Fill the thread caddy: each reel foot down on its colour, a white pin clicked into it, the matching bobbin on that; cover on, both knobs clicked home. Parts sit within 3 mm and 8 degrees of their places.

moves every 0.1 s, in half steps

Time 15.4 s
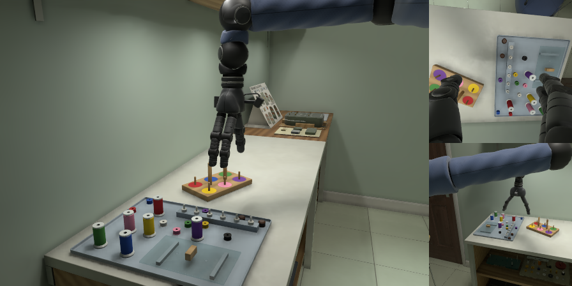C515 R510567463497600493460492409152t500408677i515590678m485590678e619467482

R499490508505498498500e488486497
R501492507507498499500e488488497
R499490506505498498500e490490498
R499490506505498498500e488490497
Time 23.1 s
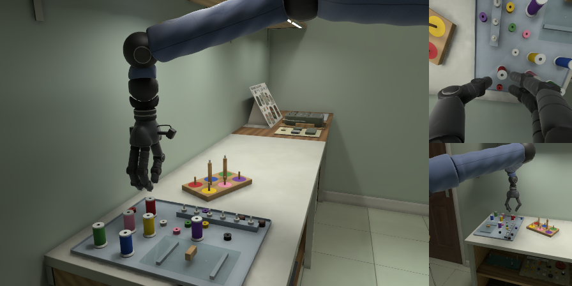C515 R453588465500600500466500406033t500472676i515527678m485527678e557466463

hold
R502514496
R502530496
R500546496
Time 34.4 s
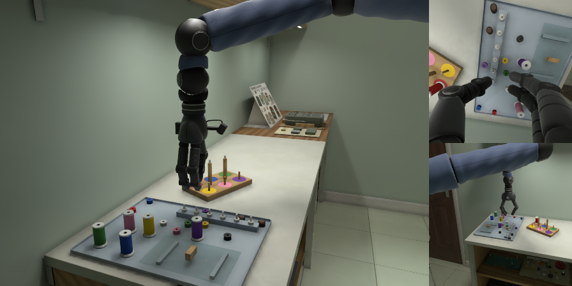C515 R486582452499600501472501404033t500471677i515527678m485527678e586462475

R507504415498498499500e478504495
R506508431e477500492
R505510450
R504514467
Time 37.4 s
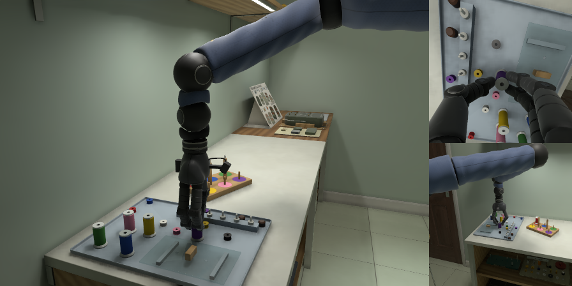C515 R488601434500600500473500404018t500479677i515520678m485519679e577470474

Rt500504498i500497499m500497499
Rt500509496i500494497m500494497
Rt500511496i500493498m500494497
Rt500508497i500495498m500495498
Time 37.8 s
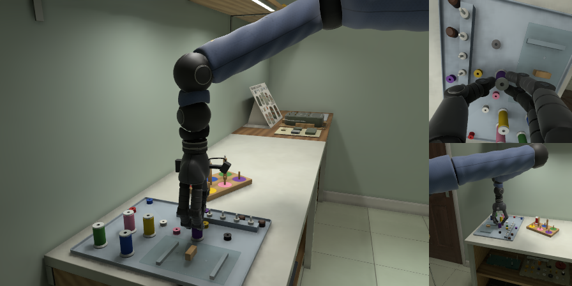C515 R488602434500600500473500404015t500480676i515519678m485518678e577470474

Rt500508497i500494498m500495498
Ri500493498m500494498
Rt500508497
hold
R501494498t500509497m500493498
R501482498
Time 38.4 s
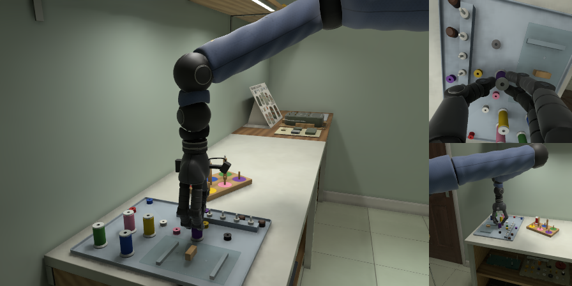C515 R488601434500600500473500404015t500481676i515519678m485518678e577470474

R502468501i500492498
R506458511i500492497m500493497
R511456525t500509497
R521456551500498500500m500492497e546484514
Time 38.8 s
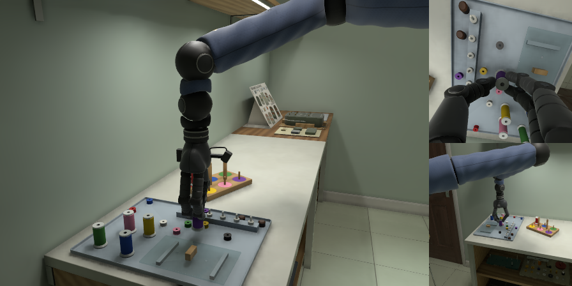C515 R488595436500600500473500404015t500481676i515519678m485518678e581467475

R531458575e558486517
R536462592t500510496i500492497e566494518
R540468598t500511496e567498516
R544474604501498498500i500491497e563502515
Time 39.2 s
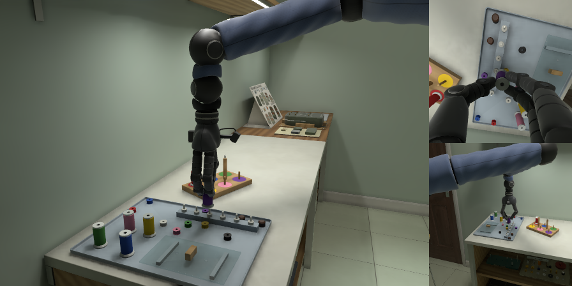C515 R494588452499600500474499403015t500481676i515519678m485517678e595465479

R542478604e560502513
R540480607e556504512
R541484605e551506509
R543486606e547506508
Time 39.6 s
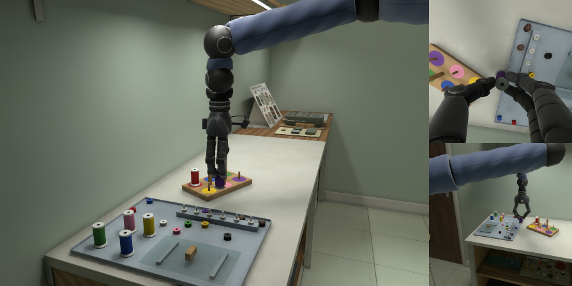C515 R503584474500600499475499403015t500481676i515519678m485517678e608465481

R541488605502498501500e539508506
R541490605e533512506
R543494606503498499500e524510504
R542496604e516510503
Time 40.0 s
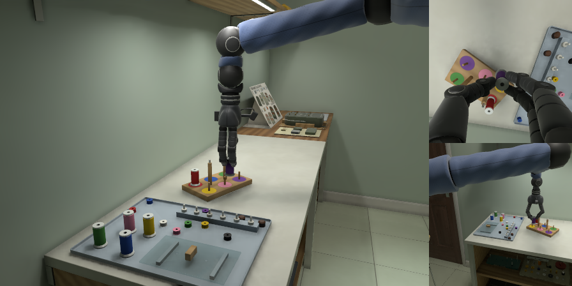C515 R512582497499600499476499403015t500481676i515519678m485517678e616467482

R539498600e510510502
R534502587e504510502
R530504572e497508501
R521508551503498499500e491508500
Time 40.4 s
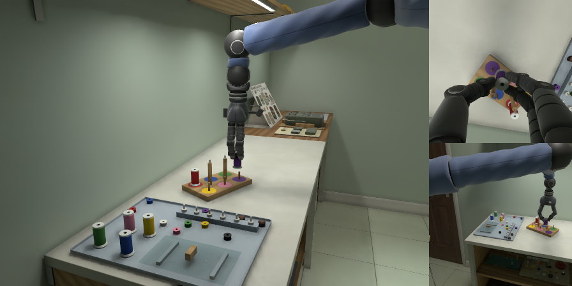C515 R520583517500600499476499403015t500481676i515519678m485517678e619468483

R514512532e487510501
R507514514e487510501
R504514502502500501500e491506500
R502508496e491506500
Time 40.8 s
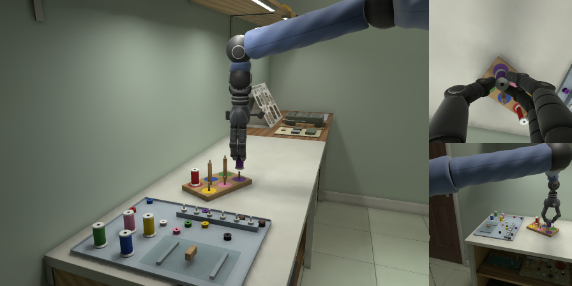C515 R522587524500600499477500403015t500481676i515519678m485517678e619469483

R500502496e491508500
hold
R502498496
hold
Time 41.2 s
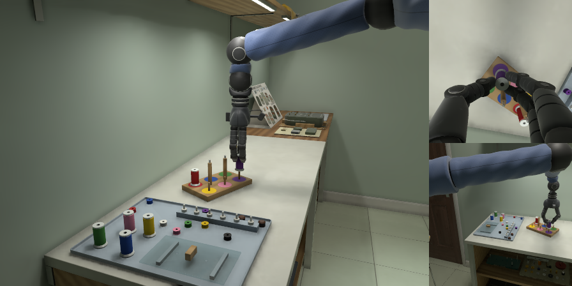C515 R522588524500600500477500403015t500481676i515519678m485517678e619470483

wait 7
R501498498
R500504500
R500506500
R501506498
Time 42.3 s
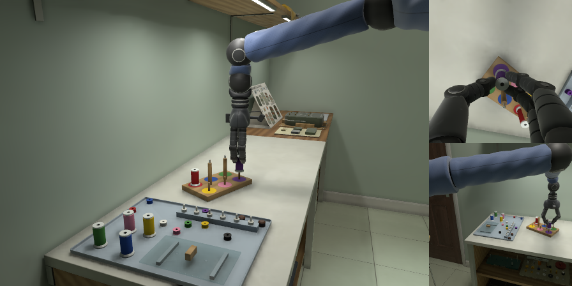C515 R522589524500600500477500403015t500481676i515519678m485517678e618470483

R502506496
R502506496
R501506498
R501506498
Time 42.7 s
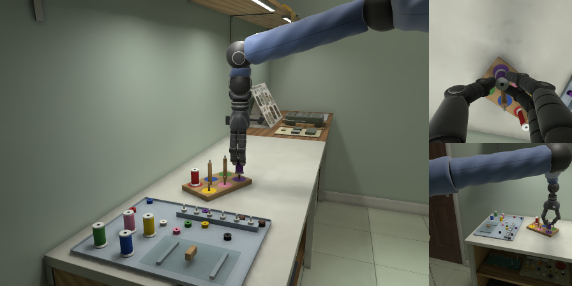C515 R522591524500600500477500403015t500481676i515519678m485517678e618471483

R502508496
R502508496
R502506496
R501506498
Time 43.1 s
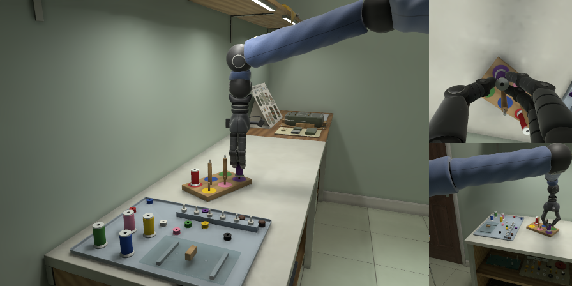C515 R522594524500600500477500403015t500481676i515519678m485517678e617472483

R501506498
R502506496
R502506496
R502508496
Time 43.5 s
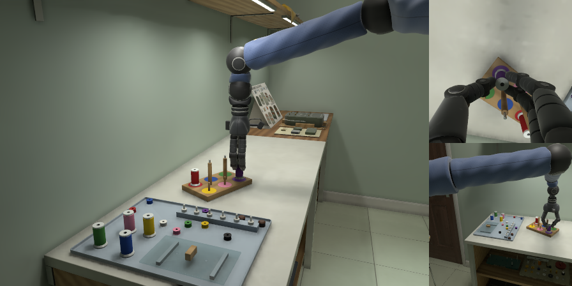C515 R522596524500600500477500403015t500481676i515519678m485517678e617473483

R502508496e488520501
R502506496e495522502
R502502496e493516501
R501496498e489504500
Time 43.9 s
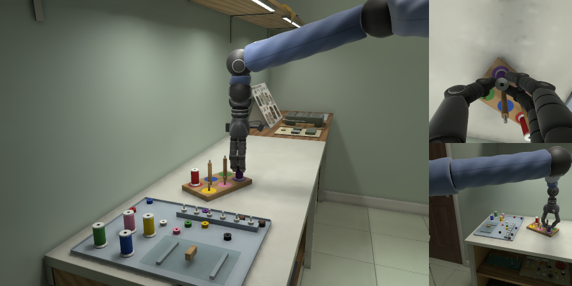C515 R522597524500600500477500403015t500481676i515518677m485517678e617475483

hold
R502496496
hold
hold
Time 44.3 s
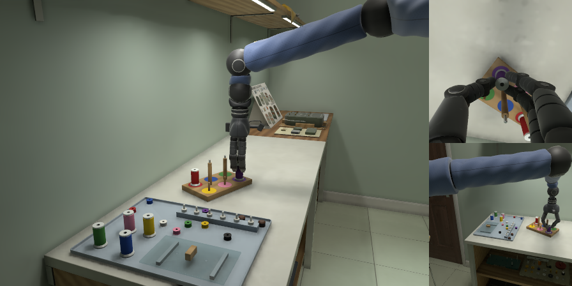C515 R522597524500600500477500403015t500481676i515518678m485517678e617475483

hold
Rt500509497i500493497m500494498
Rt500503499i500497499m500498499
Rt500499500i500501500m500501500
Rt500498500i500502500m500502500
Rt500497500i500503500m500503500
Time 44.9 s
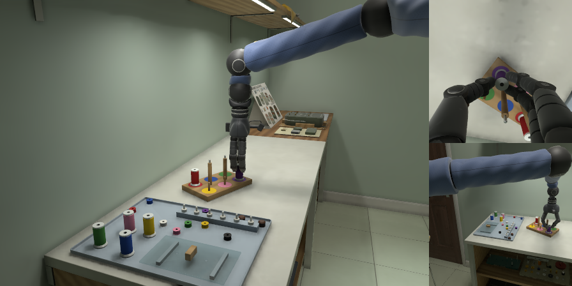C515 R522597524500600500477500403017t500479677i515519678m485518678e617475483

Rt500496500i500504500m500504500
Rt500494500i500506500m500507500
Rt500496500i500504500
hold
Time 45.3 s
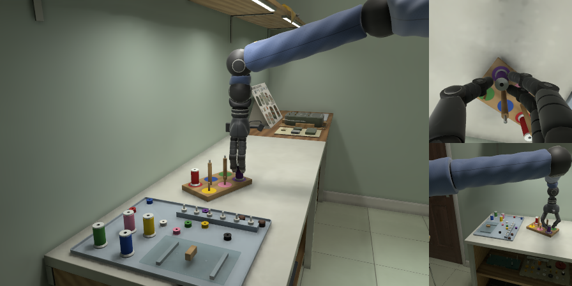C515 R522597524500600500477500403029t500473677i515525678m485525678e617475483

hold
hold
hold
R502482496
R502470496
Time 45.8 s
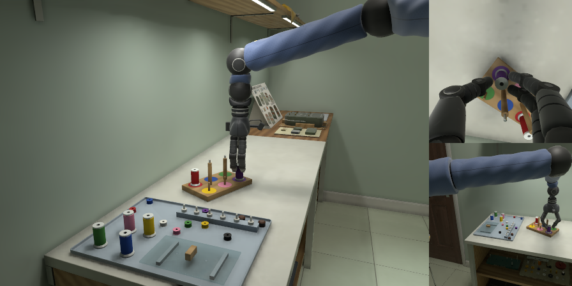C515 R522595524500600500477500403030t500473677i515525678m485526678e618475483

R498464495500502500500
R494468489500504500500
R483470475500506500500
R472472459500508500500t500499500i500502500m500501500
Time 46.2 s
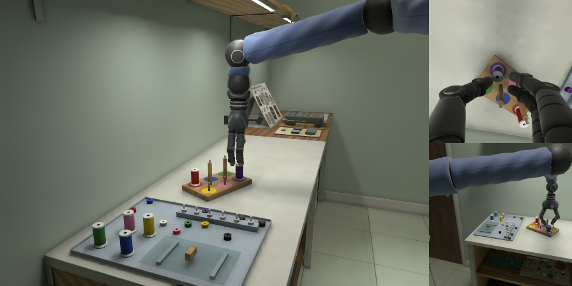C515 R520590521499600500474500403030t500473677i515525678m485526678e618473483

R458472442500510500500
R449472427500510500500t500499500e459488495
R440474417500512500500e449484493
R436474411500512500500e447486492
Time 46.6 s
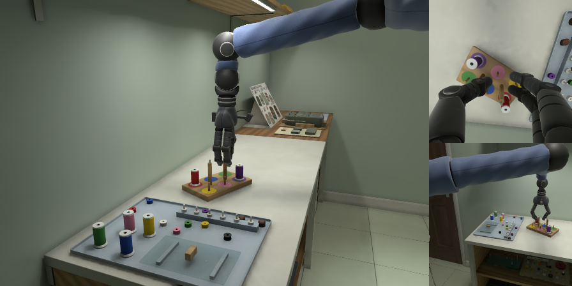C515 R508585506499600500466500406033t500472677i515527678m485527678e612470482

R435478410498512499500e439492491
R435480410498512499500e439490489
R434482407500510500500
R435484410500510500500
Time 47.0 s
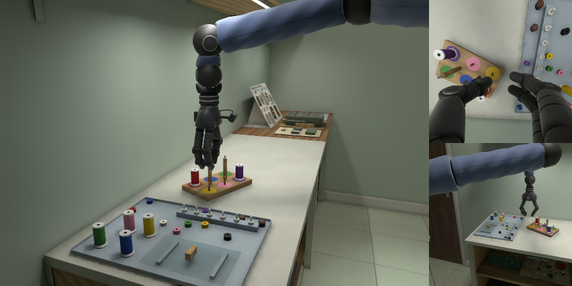C515 R494581488500600501459501409033t500472677i515527678m485527678e600467480

R434484407497510501500
R433486409497512501500e432492481
R433488409499512502500
R434490407500512500500e421482472
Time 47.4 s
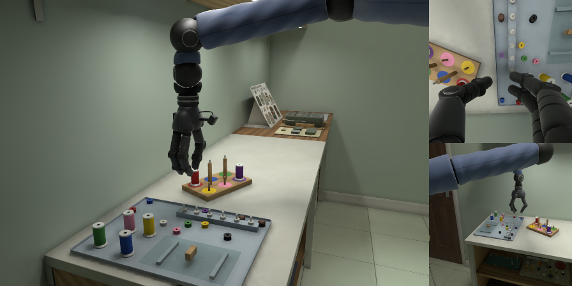C515 R480579469500600500451500413033t500472677i515527678m485527678e586465476

R434492407500510500500e419474466
R433494409500510500500e419482465
R435500410499512502500e423498466
R436504413499512502500
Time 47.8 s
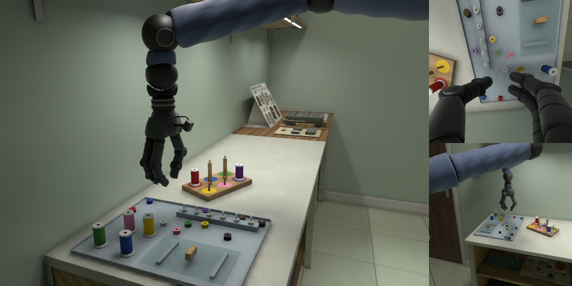C515 R466579451500600500444500417033t500472677i515527678m485527678e570461469

R444510423499512502500
R456516435500512500500
R472522455500508500500
R482526470499506502500
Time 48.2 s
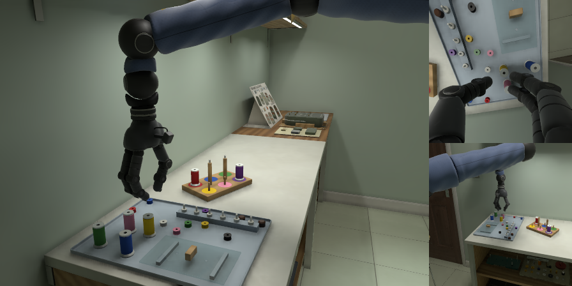C515 R457584439501600500439501421033t500472677i515527678m485527678e558463463

R491522485499504502500
R498516495
R501508498
R503504499
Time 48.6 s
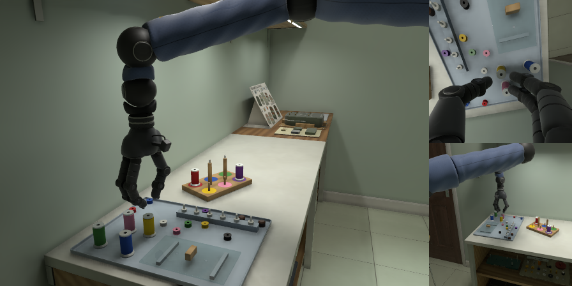C515 R456587439500600500437500422033t500472677i515527678m485527678e556466463

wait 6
R501496498
hold
hold
R503512499e495504498
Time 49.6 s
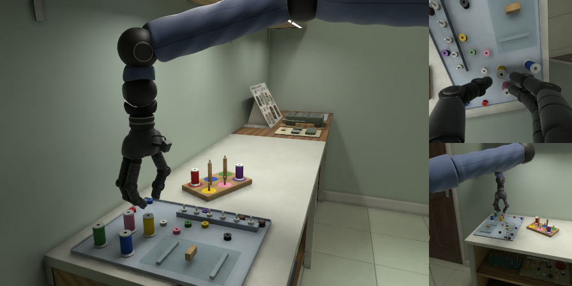C515 R456588439500600500437500422033t500472677i515527678m485527678e556466463

R503530499
R502544496
R502550496
R503546497
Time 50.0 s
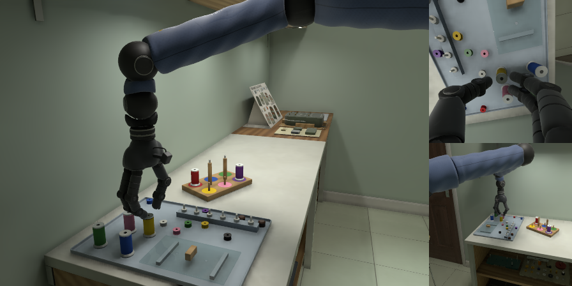C515 R456596439500600500437500422033t500472677i515527678m485527678e554470463

R502530496
R502512496
hold
hold
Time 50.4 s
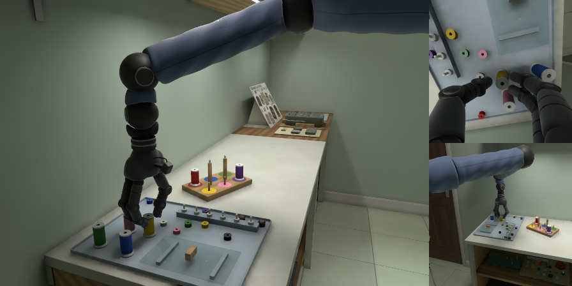C515 R456601439500600500437500422033t500472677i515527678m485527678e554473463

hold
Rt500504500i500497500m500496500
Rt500505500i500496500
Rt500505500m500496500
Rt500505500i500496500m500496500
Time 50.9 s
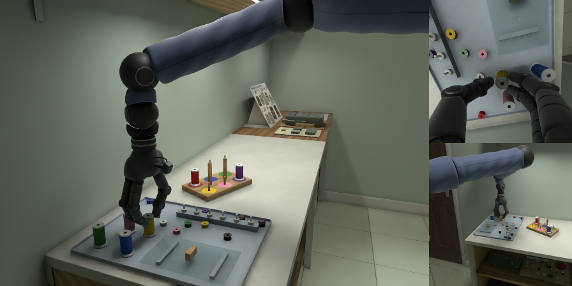C515 R456601439500600500437500422025t500476677i515524678m485524678e554473463

Rt500505500i500496500m500496500
Rt500505500i500496500m500496500
Rt500502500i500496500m500496500
Ri500499500m500500501
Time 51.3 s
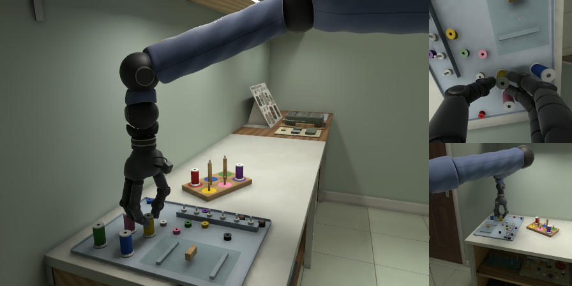C515 R456601439500600500437500422018t500480677i515521678m485520678e554473463

Rt500505498i500497499m500497499
Rt500510496i500494498m500494498
Rt500513495i500491497m500492497
Rt500511496
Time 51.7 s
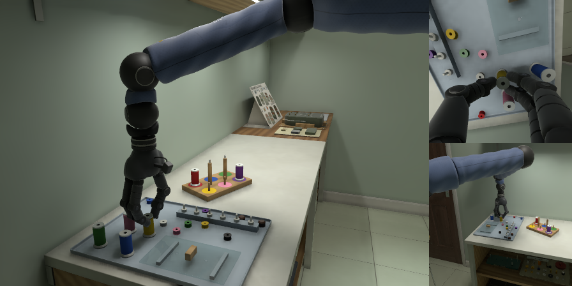C515 R456601439500600500437500422016t500482676i515521678m485519678e554473463

Rt500511496i500490497m500492497
Rt500510496
hold
hold
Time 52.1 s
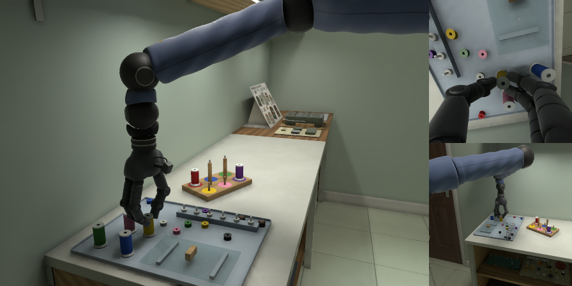C515 R456601439500600500437500422015t500482676i515521678m485519678e554473463

R502486496
R503474499
R505466504
R511468514
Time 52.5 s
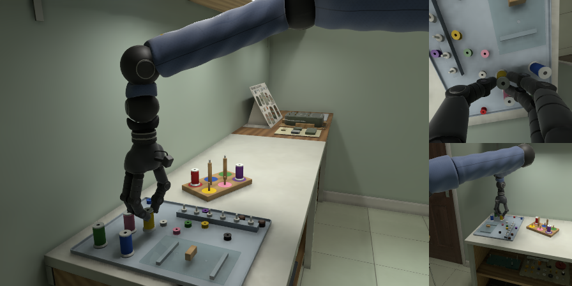C515 R457597439500600500437500422015t500482676i515521678m485519678e555471463

R522468529500502500500e524482510
R532468547e536484518
R542466564500502500500e549486524
R549468576
